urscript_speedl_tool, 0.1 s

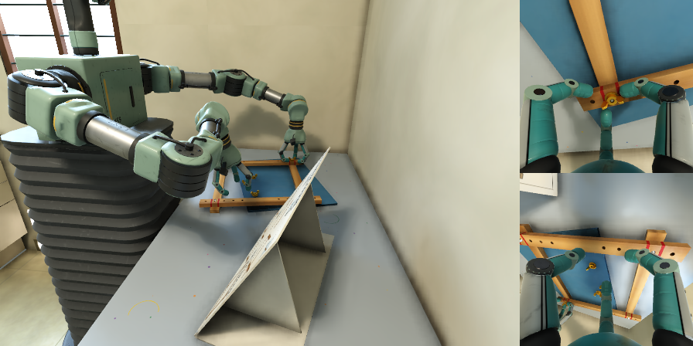R -70 416 837, 25 95 17, -86 14 49, 65, tips 0 -44 147, 33 20 147, -34 20 147. L 155 465 1181, 0 100 -1, -96 -1 -29, 42, tips 0 29 133, 25 -15 132, -25 -15 132. Base. Camera 500, 1 41 91, 100 -1 0

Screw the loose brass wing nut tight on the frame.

speedl(in_tool([0.000, 0.000, 0.000, 0.00, 0.00, 0.00]), a=5) # right
rq_move(156) # right
set_thumb([0.000, 0.014, 0.000]) # right
set_index([-0.013, -0.009, 0.000]) # right
set_middle([0.013, -0.007, 0.000]) # right
speedl(in_tool([0.000, 0.000, 0.000, 0.00, 0.00, 0.00]), a=5) # left
rq_move(179) # left
set_thumb([0.000, 0.000, 0.000]) # left
set_index([0.000, 0.000, 0.000]) # left
set_middle([0.000, 0.000, 0.000]) # left
set_base([0.000, 0.000, 0.00])
